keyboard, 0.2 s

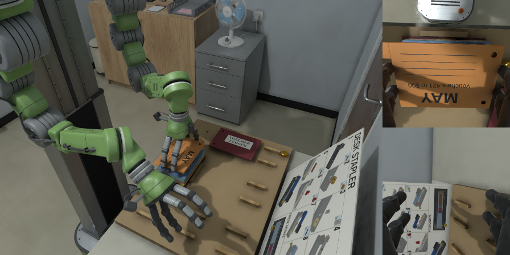R -25 601 356, 64 57 -52, -56 81 20, 114, tips 18 -65 147, 18 65 147, -18 65 147, -18 -65 146. L -51 668 668, -1 100 0, 47 0 88, 126, tips 18 79 143, 18 -80 143, -18 -80 143, -18 79 144. Base. Camera 1619, -2 64 76, 100 3 0

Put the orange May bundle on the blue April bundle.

L> f3
